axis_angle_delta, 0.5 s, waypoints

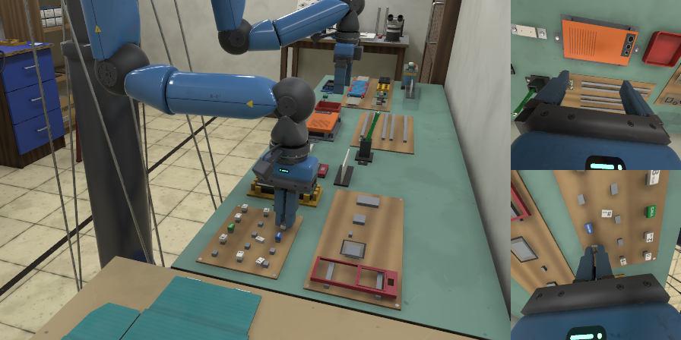R 423 -205 23, 0 0 -100, -100 2 0, 9. L 407 383 137, 0 0 -100, 0 100 0, 94. Base. Camera 608 -871 440, -31 85 -42, 93 35 2

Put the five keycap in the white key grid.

right position: -0.2 0.5 1.8; gripper: 0.0
left position: 0.0 0.0 0.0
base: 0.0 0.0 0.0
